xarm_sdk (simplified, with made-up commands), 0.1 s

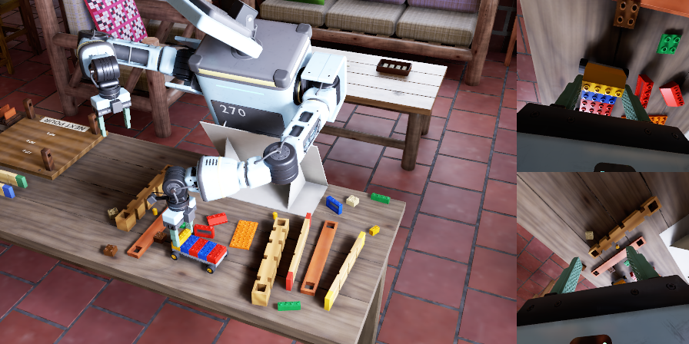R 383 -335 309, 1 -2 -100, -88 47 -2, 75. L 523 -32 68, 0 0 -100, -100 6 0, 63. Base. Camera 1609 740 1244, -74 -34 -58, -41 91 -2
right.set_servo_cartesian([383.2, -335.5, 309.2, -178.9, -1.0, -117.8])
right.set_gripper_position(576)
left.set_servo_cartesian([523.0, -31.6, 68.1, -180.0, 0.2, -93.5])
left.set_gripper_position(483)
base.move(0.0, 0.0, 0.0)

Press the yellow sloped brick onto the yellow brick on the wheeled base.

right.set_servo_cartesian([385.3, -335.5, 309.3, -178.9, -1.0, -117.8])
left.set_servo_cartesian([522.6, -30.8, 61.6, -180.5, 0.4, -93.5])
left.set_gripper_position(409)
